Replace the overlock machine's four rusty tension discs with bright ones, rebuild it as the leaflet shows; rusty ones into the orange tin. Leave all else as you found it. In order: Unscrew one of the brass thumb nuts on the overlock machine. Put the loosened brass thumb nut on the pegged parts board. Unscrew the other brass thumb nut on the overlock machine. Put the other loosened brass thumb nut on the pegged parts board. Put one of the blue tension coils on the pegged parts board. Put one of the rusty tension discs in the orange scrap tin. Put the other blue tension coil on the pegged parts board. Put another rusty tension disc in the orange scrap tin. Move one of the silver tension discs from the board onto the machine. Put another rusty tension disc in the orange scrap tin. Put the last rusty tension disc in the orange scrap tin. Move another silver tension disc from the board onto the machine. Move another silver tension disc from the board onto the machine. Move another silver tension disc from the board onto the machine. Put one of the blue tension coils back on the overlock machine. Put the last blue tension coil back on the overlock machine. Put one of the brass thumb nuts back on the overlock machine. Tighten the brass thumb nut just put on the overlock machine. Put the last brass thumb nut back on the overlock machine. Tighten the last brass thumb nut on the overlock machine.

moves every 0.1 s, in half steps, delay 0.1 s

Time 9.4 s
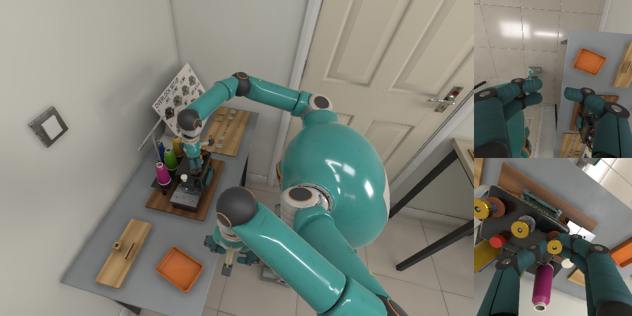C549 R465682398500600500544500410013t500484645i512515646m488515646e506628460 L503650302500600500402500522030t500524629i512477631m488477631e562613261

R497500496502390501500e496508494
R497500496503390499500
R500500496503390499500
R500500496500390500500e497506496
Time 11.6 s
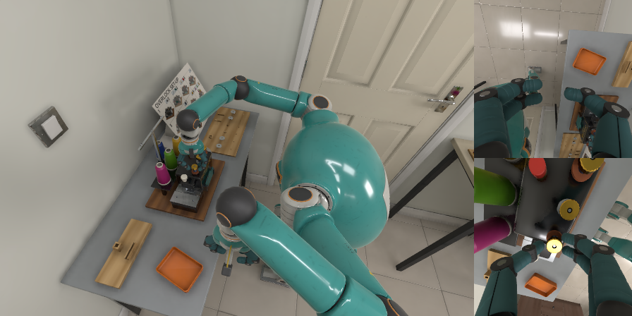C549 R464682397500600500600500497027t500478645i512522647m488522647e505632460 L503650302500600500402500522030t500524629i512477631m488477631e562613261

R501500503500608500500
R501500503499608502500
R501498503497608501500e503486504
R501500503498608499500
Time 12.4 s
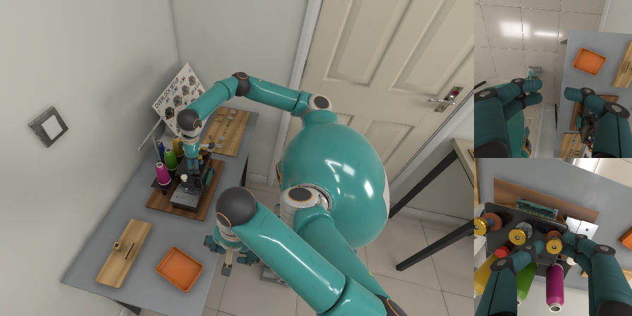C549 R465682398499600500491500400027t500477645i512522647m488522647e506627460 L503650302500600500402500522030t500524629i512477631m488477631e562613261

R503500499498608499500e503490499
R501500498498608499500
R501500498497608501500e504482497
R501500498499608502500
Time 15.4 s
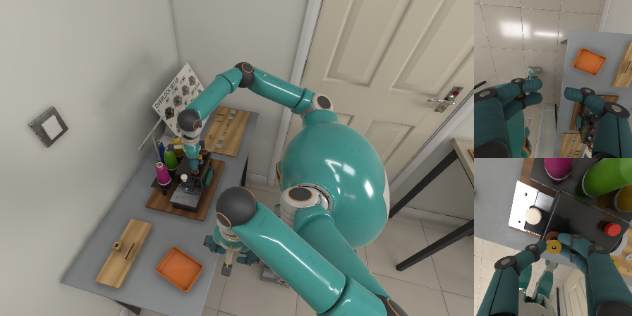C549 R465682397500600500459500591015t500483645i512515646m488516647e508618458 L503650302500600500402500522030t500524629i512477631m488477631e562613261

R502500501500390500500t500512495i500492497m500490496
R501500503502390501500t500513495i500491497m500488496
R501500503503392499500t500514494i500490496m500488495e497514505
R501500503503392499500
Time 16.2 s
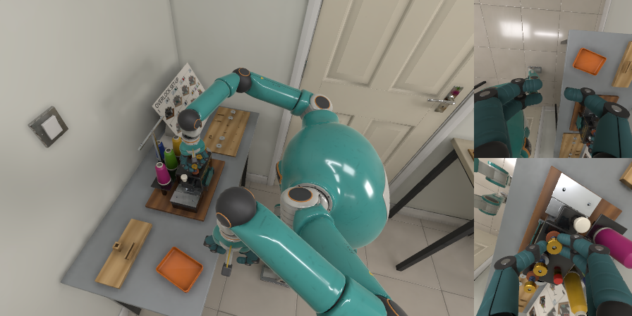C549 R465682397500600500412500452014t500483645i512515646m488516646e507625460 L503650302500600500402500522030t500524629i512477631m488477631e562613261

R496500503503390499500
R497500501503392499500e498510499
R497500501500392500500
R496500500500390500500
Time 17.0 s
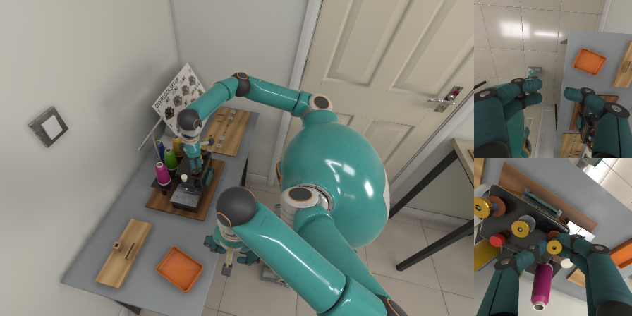C549 R465682398500600500554500416014t500483645i512515646m488516646e506629460 L503650302500600500402500522030t500524629i512477631m488477631e562613261

R497500496502390501500e499504497
R497500496502392501500
R498500495502390501500
R498500495502390501500
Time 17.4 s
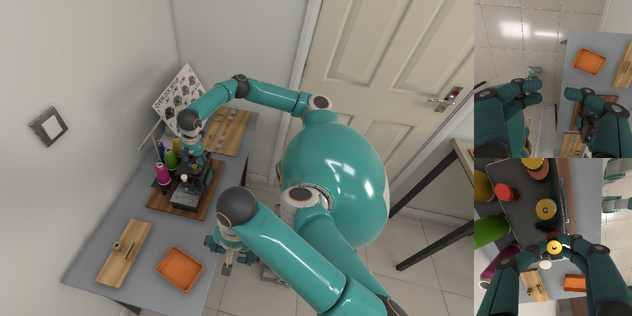C549 R464682398500600500598500482014t500484645i512515646m488516646e505631460 L503650302500600500402500522030t500524629i512477631m488477631e562613261

R500500496501390498500e498504495
R500500496501390498500
R500500496502400501500
R502500496500436500500
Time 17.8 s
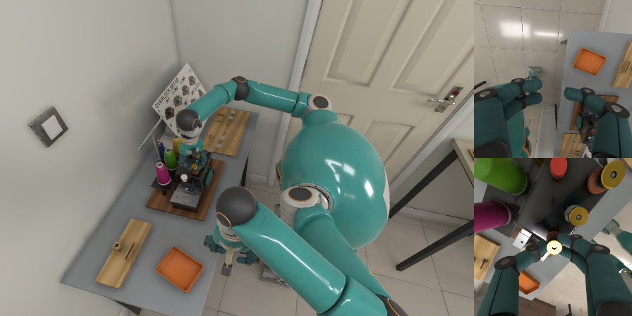C549 R464682397500600500580500560014t500484645i512515646m488516646e505633459 L503650302500600500402500522030t500524629i512477631m488477631e562613261

hold
R501500498500496500500
hold
Rt500511496i500493498m500491497
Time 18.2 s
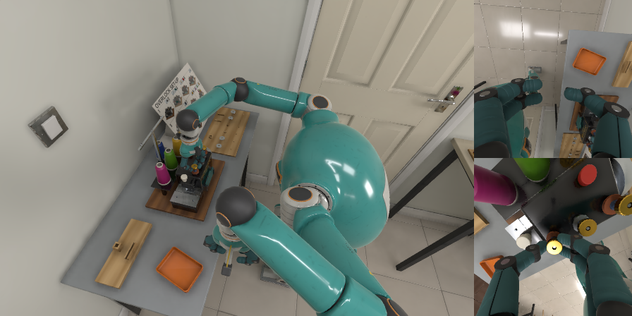C549 R464682397500600500567500574014t500484645i512515646m488516646e505633459 L503650302500600500402500522030t500524629i512477631m488477631e562613261

Rt500504498i500498499m500497499
R501500498500504500500t500499500i500501500m500501500
R501500498500514500500t500498500i500502500m500502500
R501500498499528502500t500497500i500503500m500503500e500494500
R500500500499560502500t500497500
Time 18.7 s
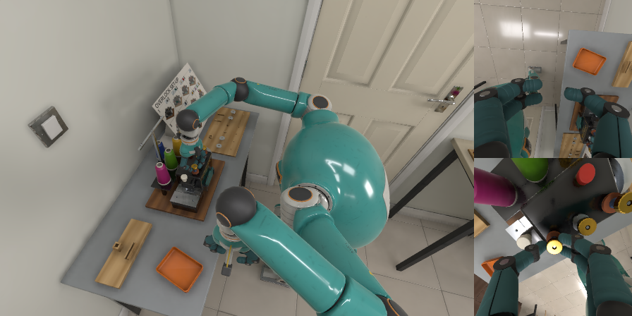C549 R464682397500600500571500571018t500482645i512517646m488518646e505633459 L503650302500600500402500522030t500524629i512477631m488477631e562613261

R499500502498592499500t500498500e502488501
R499500502498606499500
R499500502499608502500
R499500502499608502500i500501500m500501500
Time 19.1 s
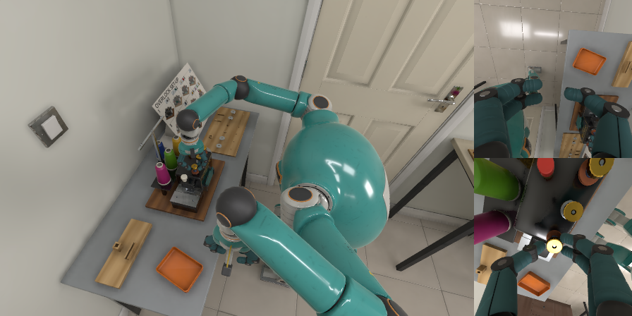C549 R464682397500600500600500508023t500479645i512519646m488520646e505631460 L503650302500600500402500522030t500524629i512477631m488477631e562613261

R498498504498608499500t500499500e503492504
R501500503498608499500i500501500m500501500
R501500503497608501500i500502500m500501500
R502500501497610501500t500499500e503486504
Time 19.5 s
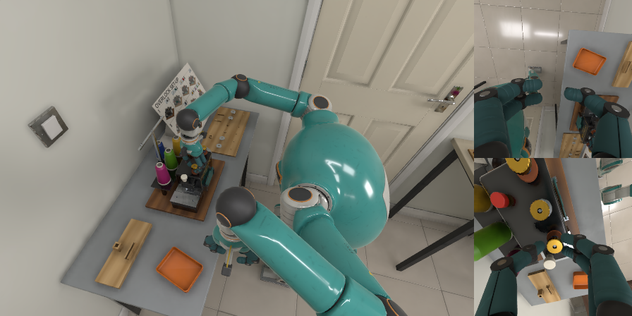C549 R464682398500600500581500441025t500479645i512520646m488521646e505630460 L503650302500600500402500522030t500524629i512477631m488477631e562613261

R502500501498608499500
R502500501500608500500
R502500501500608500500
R503500499498608499500e502488501
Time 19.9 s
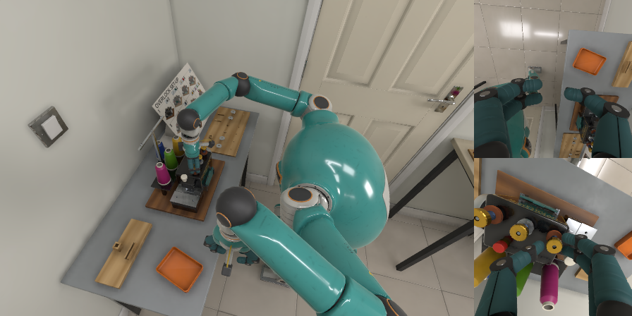C549 R465682398499600500501500400027t500478645i512522646m488522646e506628460 L503650302500600500402500522030t500524629i512477631m488477631e562614261

R503500499497608501500
R503500499499608502500t500499501e504484500
R501502498498608499500
R500498500498608499500
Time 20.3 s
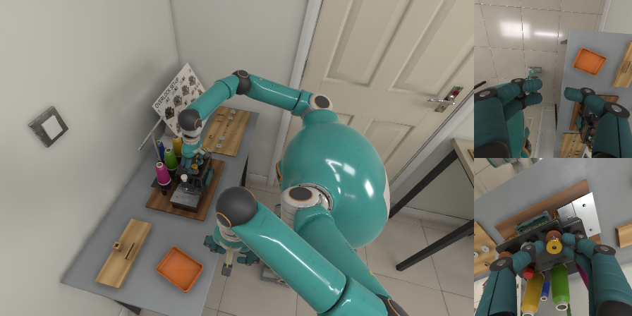C549 R465682398499600500428500431027t500477645i512522646m488522647e507625460 L503650302500600500402500522030t500524629i512477631m488477631e563613261

R501498498497608501500e504484497
R501500498499608502500
R500500500500606500500
R499498497497608501500e504482495
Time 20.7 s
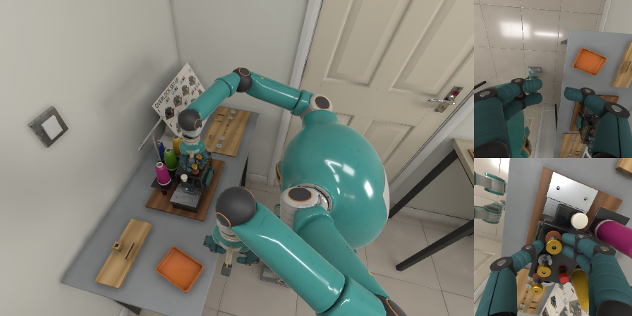C549 R465682397499600500400499505028t500477646i512522646m488522647e507622459 L503650302500600500402500522030t500524629i512477631m488477631e562614261

R499500497497608501500
R498500499497608501500
R498502499498608499500e503484490
R498498499498608499500
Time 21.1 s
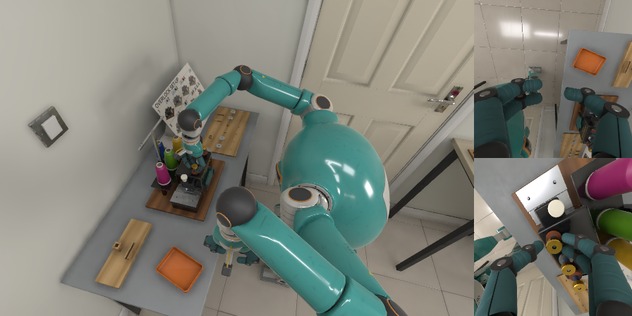C549 R465682397499600500435500576028t500477646i512522646m488522647e508618458 L503650302500600500402500522030t500524629i512477631m488477631e562613261

R498498499499608502500
R497500501499608502500e504482491
R497500501498600499500
R498500499498564499500
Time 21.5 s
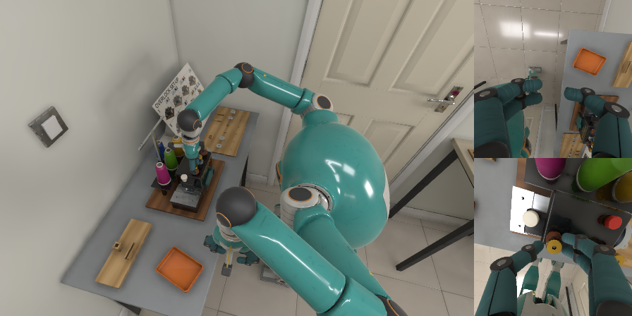C549 R465682397499600500501500600028t500477646i512522646m488522647e509616457 L503650302500600500402500522030t500524629i512477631m488477631e562613261

R500500500
hold
hold
Rt500505500i500497501m500496500
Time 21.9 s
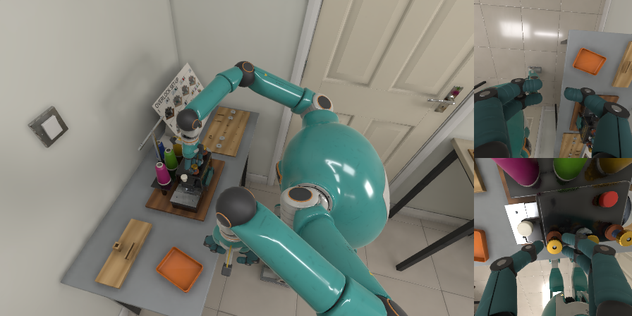C549 R465682397500600500528500596028t500477646i512522646m488522647e509615456 L503650302500600500402500522030t500524629i512477631m488477631e562613261

R500500500500498500500t500506500i500496501m500495500
R502500501500492500500t500506500i500496500m500495500
R502502501500482500500t500506500i500494500m500495500
R502502501502448501500t500501500i500494500m500501500e498506504
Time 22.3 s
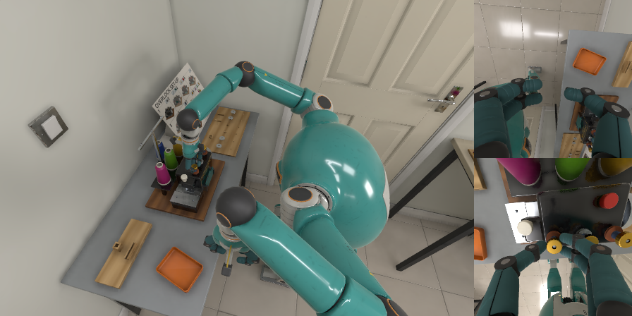C549 R465682397500600500522500598018t500482646i512517647m488517647e509615457 L503650302500600500402500522030t500524629i512477631m488477631e562613261

R503500499502410501500t500502499i500499500m500499500
R503502499503394499500t500508497i500496498m500494498e497516507
R502502501501390498500t500514494i500491496m500489496
R502500501501390498500t500518492i500487495m500487495e496514505
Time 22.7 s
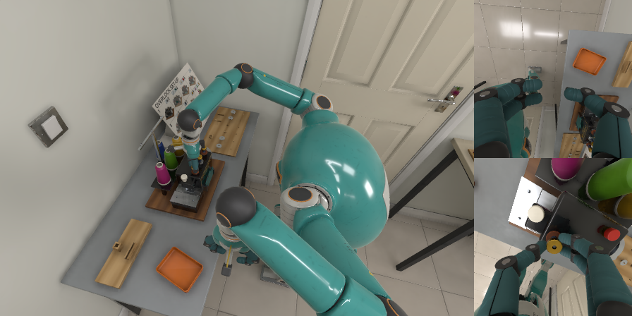C549 R465682397500600500450500587016t500483646i512516647m488517647e508618458 L503650302500600500402500522030t500524629i512477631m488477631e562613261

R504500502502392501500i500488495
R503500504502392501500
R501500503501392498500t500516493m500487495
R501500503503392499500e498510504
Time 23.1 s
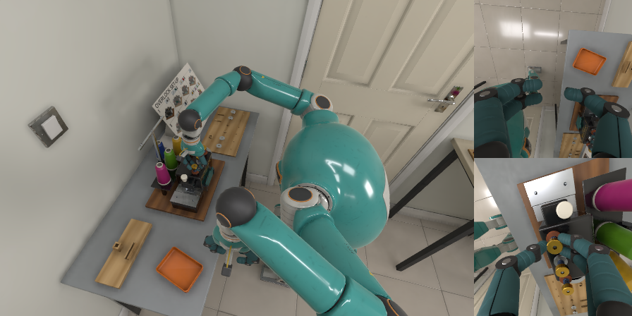C549 R465682397500600500403500523014t500484645i512515646m488516646e507622459 L503650302500600500402500522030t500524629i512477631m488477631e562613261

R500500504502390501500
R498500504500390500500
R498500504501390498500
R499500502503392499500e498508499
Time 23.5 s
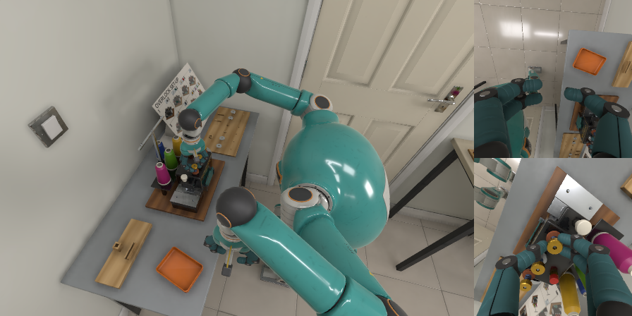C549 R465682397500600499412499452014t500484645i512515646m488516646e507624460 L503650302500600500402500522030t500524629i512477631m488477631e562613261

R497500501502392501500
R497498501502390501500
R497500501503390499500e498510499
R497500501503390499500
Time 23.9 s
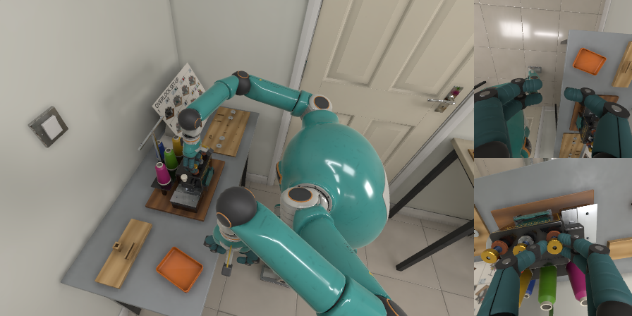C549 R465682398499600500485500401014t500484645i512515646m488516646e506627461 L503650302500600500402500522030t500524629i512477631m488477631e562614261

R498500499502392501500
R496500498500392500500e498506499
R497500496501390498500
R497500496503390499500
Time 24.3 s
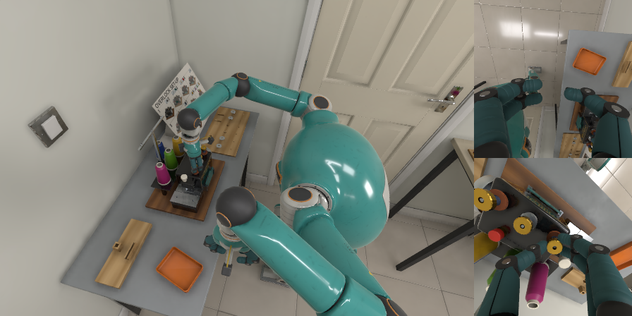C549 R465682398500600500562500422014t500484645i512515646m488516646e506629460 L503650302500600500402500522030t500524629i512477631m488477631e562614261

R499500497502390501500
R500500496502390501500e499504497
R500498496502392501500
R500500496503392499500
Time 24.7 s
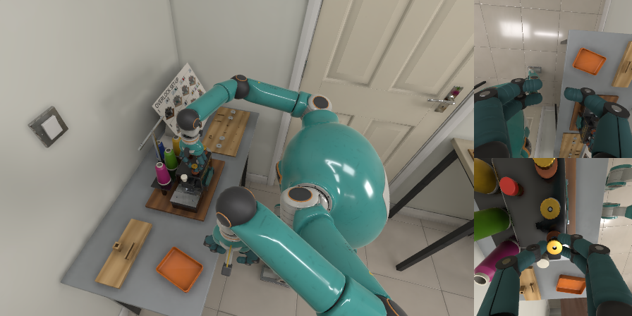C549 R464682398499600500598501482014t500484645i512515646m488516646e505631460 L503650302500600500402500522030t500524629i512477631m488477631e562613261

R502500496501390498500
R502500496500390500500e498504499
R502500496500398500500
R504498497502436501500
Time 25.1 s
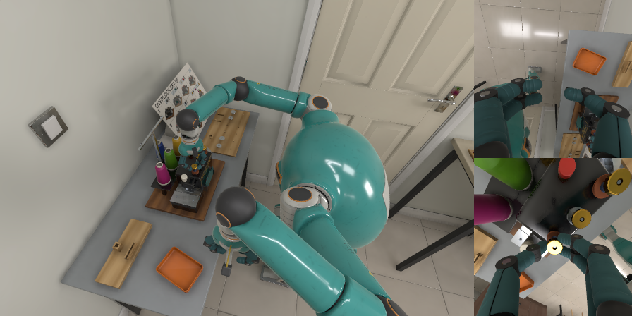C549 R464682397500600500575500566014t500484645i512515646m488516646e505633459 L503650302500600500402500522030t500524629i512477631m488477631e562613261

R504500497500476500500
hold
hold
R503500499500502500500t500512496i500492497m500490497
R503500499500504500500t500504499i500497499m500497499
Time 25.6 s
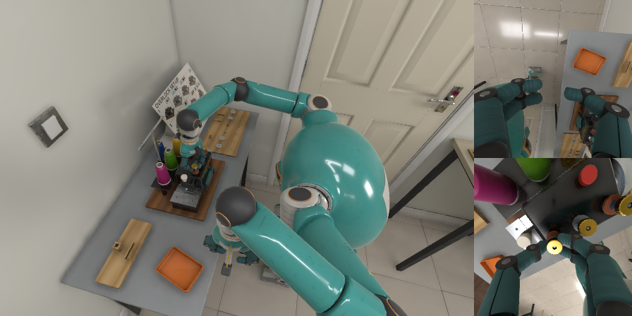C549 R464682397500600500567501574014t500484645i512515646m488516646e505633460 L503650302500600500402500522030t500524629i512477631m488477631e562613261

R501500498500514500500t500499500i500501500m500501500
R501500498500530500500t500498500i500502500m500502500
R501500498500562500500t500497500i500503500m500503500e504490502
R500500500500592500500t500496500i500504500m500504500
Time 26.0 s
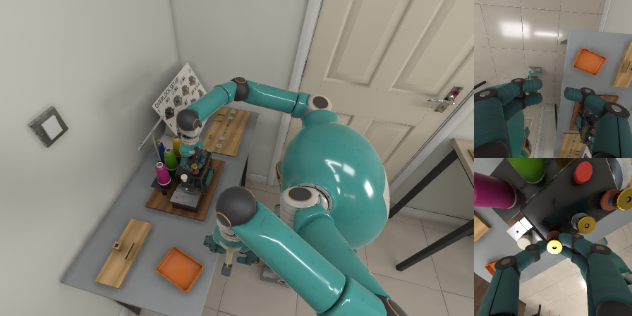C549 R464682397499600500575501566019t500482646i512517646m488518647e505633459 L503650302500600500402500522030t500524629i512477631m488477631e562613261

R499500502497606501500m500502500
R501502503497608501500m500501500
R500500504498608499500e504490506
R501498503498610499500t500499500m500501500
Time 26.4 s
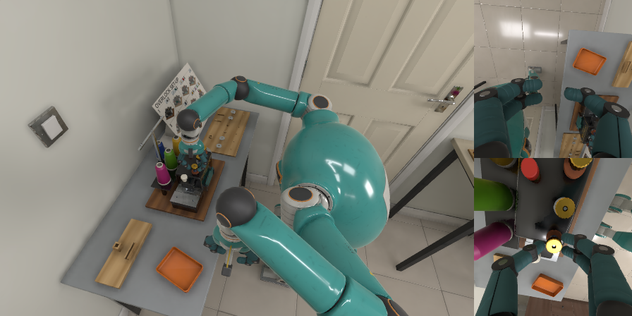C549 R464682397499600500599501488026t500478646i512521646m488521646e505631460 L503650302500600500402500522030t500524629i512477631m488477631e562613261

R501498503500610500500
R502500501500608500500e504488502
R502502501498608499500i500501500
R500500500497608501500
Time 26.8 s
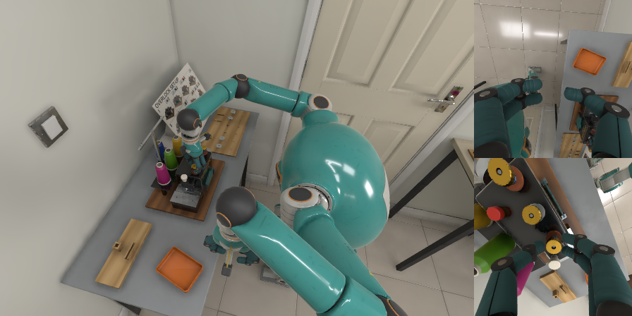C549 R465682398500600500559500419027t500477646i512521646m488522647e506629460 L503650302500600500402500522030t500524629i512477631m488477631e562613261

R502500501499608502500e502490501
R502500501500608500500
R502500501498608499500e502488501
R502500501497608501500
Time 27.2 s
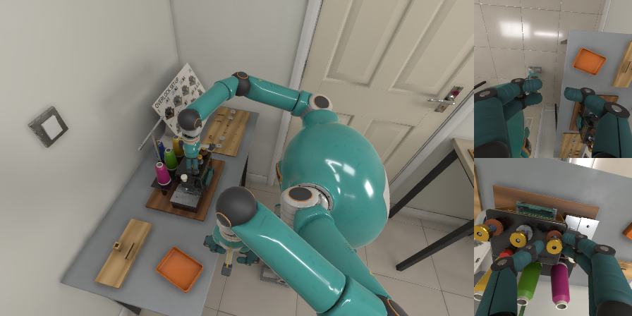C549 R465682398500600500481500402027t500477646i512522646m488522647e506627460 L503650302500600500402500522030t500524629i512477631m488477631e562613261

R502498501497608501500e503486499
R501500498498608499500
R501500498498608499500
R501498498499610502500e504484497
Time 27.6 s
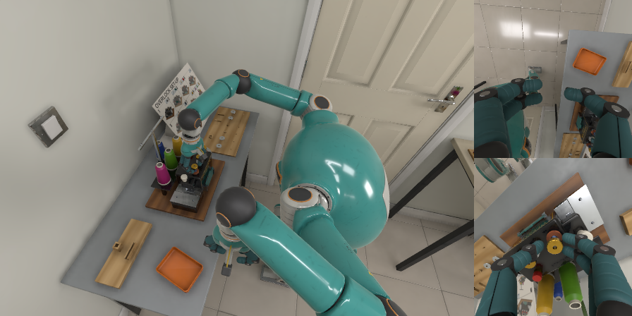C549 R465682398500600500422500438027t500477646i512522646m488522647e507625460 L503651302500600500402500522030t500524629i512477631m488477631e562614261

R500500500499608502500
R499500497497608501500e505482498
R499502497498608499500
R499498497498610499500
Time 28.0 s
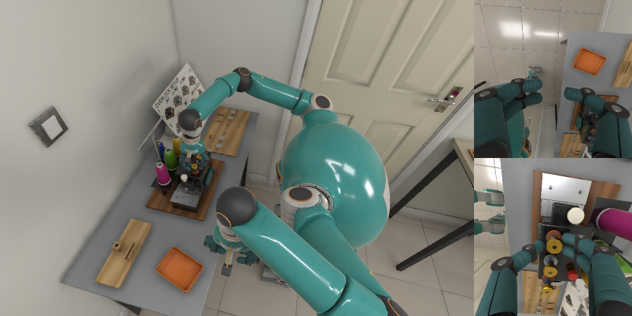C549 R466682397499600500401499514027t500477646i512522646m488522647e507622460 L503650302500600500402500522030t500524629i512477631m488477631e562613261

R501500498497608501500e504482495
R498500499499608502500
R498498499500606500500
R498498499498606499500e506480492
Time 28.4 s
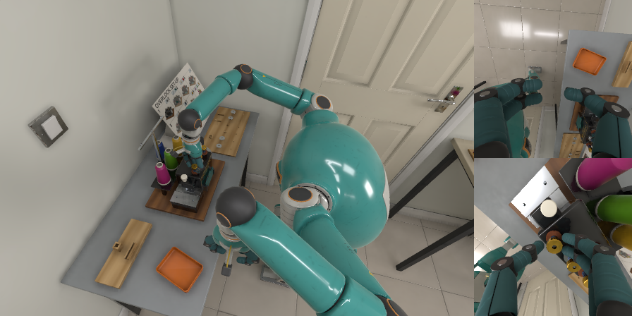C549 R465682397499600500452500588027t500477646i512522646m488522647e508618458 L503650302500600500402500522030t500524629i512477631m488477631e562613261

R497500501497608501500
R497500501499602502500
R499500502500562500500
R500500500500522500500
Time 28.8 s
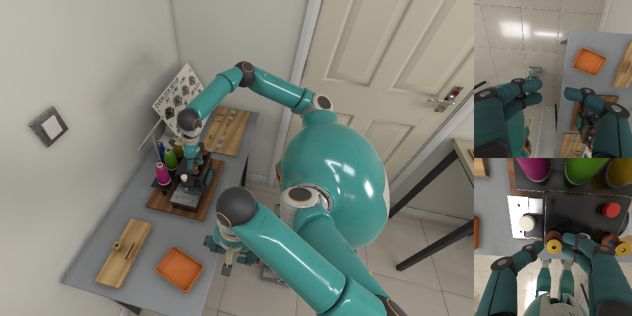C549 R465682397499600500519500598027t500477646i512522646m488522647e509615457 L503650302500600500402500522030t500524629i512477631m488477631e562613261

R500500500
hold
Rt500505500i500496500m500496500
R500500500500498500500t500506500i500495500m500495500
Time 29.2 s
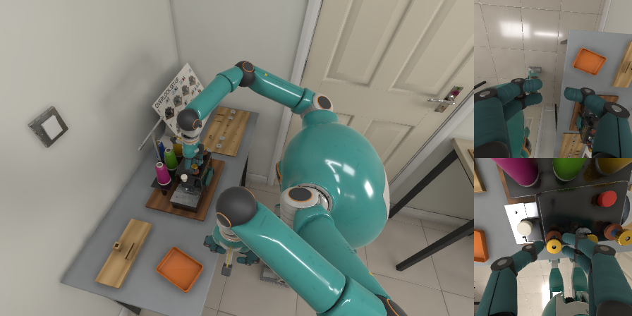C549 R465681397499600500529500596027t500477646i512522646m488522647e509615457 L503650302500600500402500522030t500524629i512477631m488477631e562613261

Rt500506500m500495500
R500500500500494500500t500506500i500495500m500495500
R500502500500482500500t500500499i500495500m500499500
R500502500500446500500t500504498i500498499m500498499
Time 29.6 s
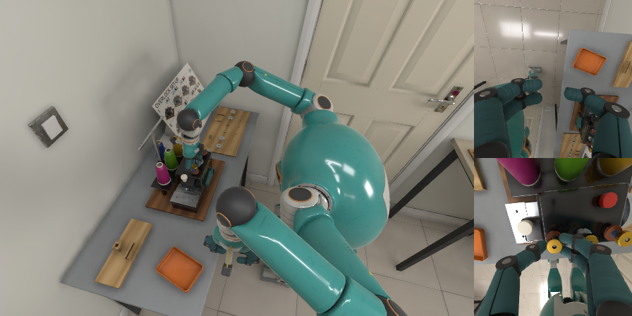C549 R465681397499600500524500597018t500483646i512517647m488517647e509615457 L503650302500600500402500522030t500524629i512477631m488477631e562613261

R503500499501410498500t500511496i500495498m500493498e496510503
R503500499503394499500t500517494i500491496m500489496
R502500501502390501500t500518493i500489496m500487496
R501500503500390500500i500488496m500487495
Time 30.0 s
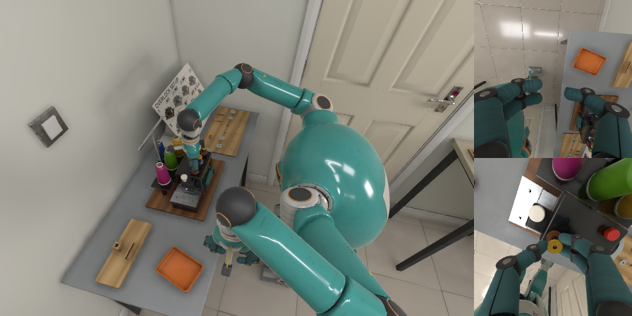C549 R465681396499600500450500587015t500485645i512516646m488517647e508618458 L503650302500600500402500522030t500524629i512477631m488477631e562613261

R501500503501390498500m500486495e497516507
R501500503503392499500
R501500503502390501500e496510503
R499500502500390500500
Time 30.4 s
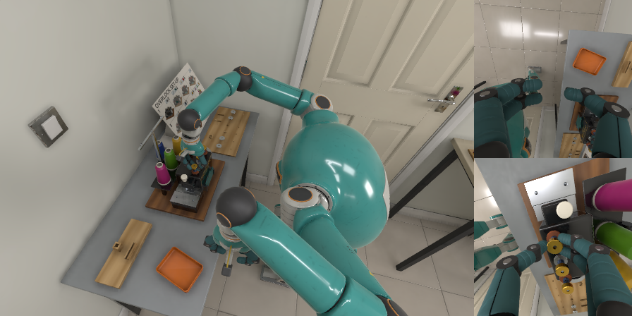C549 R466681397500600500405500532014t500485645i512516646m488517647e507621459 L503650302500600500402500522030t500524629i512477631m488477631e562613261

R498500504500392500500
R498500504502392501500e497512505
R497500501503392499500
R497500501503390499500
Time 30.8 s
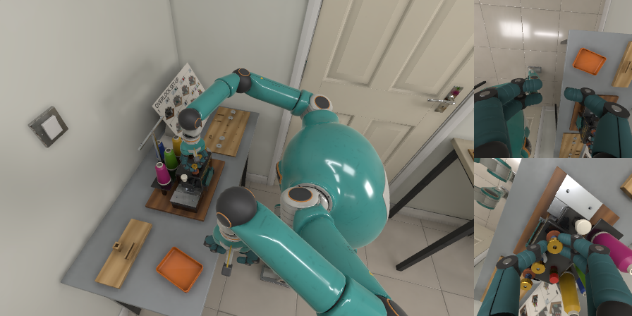C549 R465681398500600500417500444014t500484646i512516646m488516647e507625460 L503650302500600500402500522030t500524629i512477631m488477631e562613261

R497500501500390500500e496512500
R497500501502390501500
R496500500502390501500
R496500498503390499500e497510496
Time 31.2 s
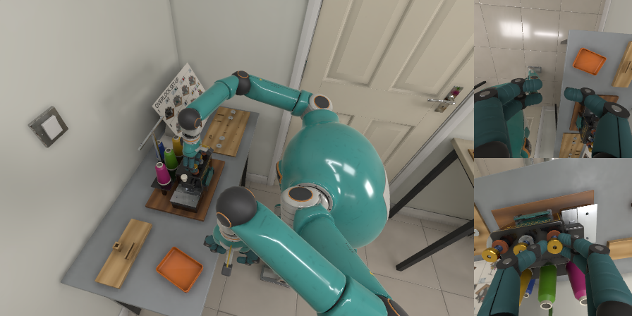C549 R465681398499600500485500401014t500484646i512516646m488516647e506628461 L503650302500600500402500522030t500524629i512477631m488477631e562613261

R496500498501390498500
R497500496501390498500e499506497
R497500496502390501500
R497500496502390501500
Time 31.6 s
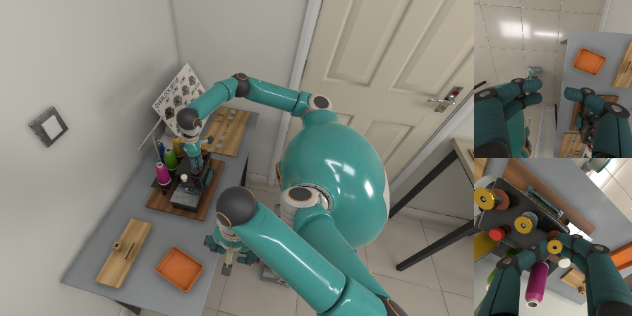C549 R464681398500600500563500422014t500484646i512516646m488516647e506629460 L503650302500600500402500522030t500524629i512477631m488477631e562613261

R498500495500390500500e496506494
R500500496500390500500
R500500496502392501500
R501500494503390499500
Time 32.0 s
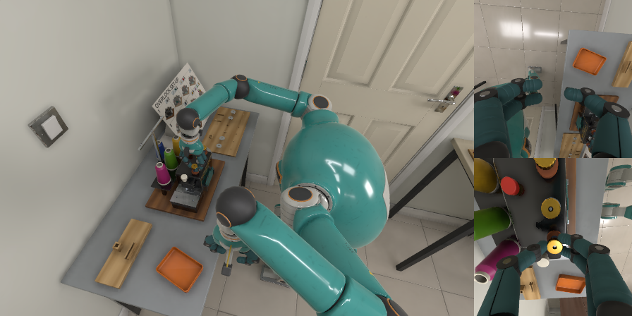C549 R464681398499600500600501493014t500484646i512516646m488516647e505631460 L503650302500600500402500522030t500524629i512477631m488477631e562613261

R503500495503390499500e501500498
R502500496500390500500
R502500496500398500500
R502500496500436500500
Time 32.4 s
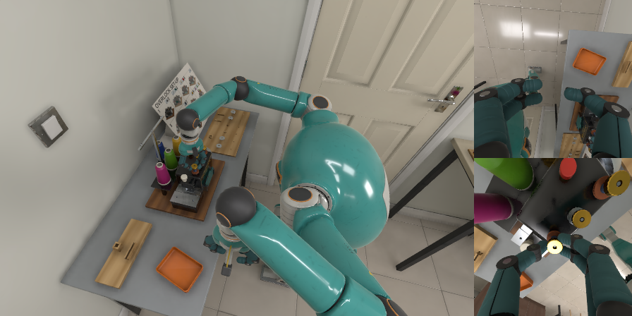C549 R464681397500600500580501561014t500484646i512516646m488516647e505632459 L503650302500600500402500522030t500524629i512477631m488477631e562613261

hold
R503500499500496500500
hold
Rt500512495i500492497m500490496
